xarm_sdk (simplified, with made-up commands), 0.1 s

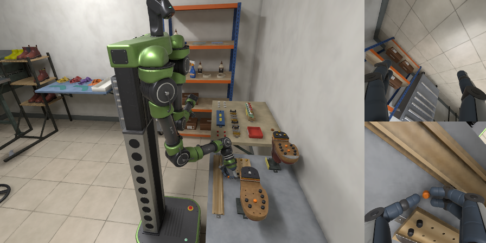R 423 10 771, 0 0 -100, -67 74 0, 17, tips 0 -18 129, 12 16 131, -12 16 131. L 83 564 884, -2 48 -88, -70 -63 -33, 126, tips 0 75 145, 12 -74 147, -12 -74 147. Base. Camera 306 -954 1703, -16 86 -48, 99 16 -3
right.set_servo_cartesian([423.2, 10.3, 770.9, 179.8, 0.1, -137.9])
right.set_gripper_position(113)
right.move_thumb(0.0, -17.6, 129.4)
right.move_index(11.5, 16.4, 130.8)
right.move_middle(-11.5, 16.1, 130.8)
left.set_servo_cartesian([82.8, 564.4, 884.3, -159.3, 20.2, -40.3])
left.set_gripper_position(850)
left.move_thumb(0.0, 75.2, 145.4)
left.move_index(11.5, -74.1, 146.5)
left.move_middle(-11.5, -74.1, 146.5)
base.move(0.0, 0.0, 0.0)

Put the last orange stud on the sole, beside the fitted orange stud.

right.set_servo_cartesian([423.3, 10.1, 764.3, 179.8, 0.0, -137.9])
right.set_gripper_position(114)
right.move_thumb(0.0, -17.3, 129.8)
right.move_index(11.5, 15.9, 131.1)
right.move_middle(-11.5, 16.2, 130.8)
left.set_servo_cartesian([82.9, 564.5, 884.2, -159.2, 20.1, -40.3])
base.move(-0.1, 0.0, 0.0)
